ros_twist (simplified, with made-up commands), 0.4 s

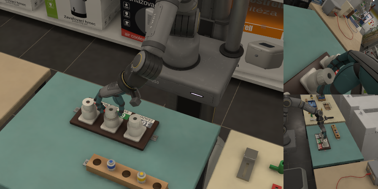R 454 -65 923, 0 0 -100, 15 -99 0, 42, tips 13 11 105, 17 67 106, 3 66 105. Base. Camera 1153 365 1775, -65 -31 -69, -43 90 0

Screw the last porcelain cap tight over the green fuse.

twist: {linear: {x: -0.002, y: 0.001, z: -0.001}, angular: {x: 0.00, y: 0.01, z: 1.66}}
gripper: {position: 0.043}
thumb: {thumb_x: 0.000, thumb_y: 0.000, thumb_z: 0.000}
index: {index_x: 0.000, index_y: 0.000, index_z: 0.000}
middle: {middle_x: 0.000, middle_y: 0.000, middle_z: 0.000}
cmd_vel: {linear: {x: 0.000, y: 0.000}, angular: {z: 0.000}}
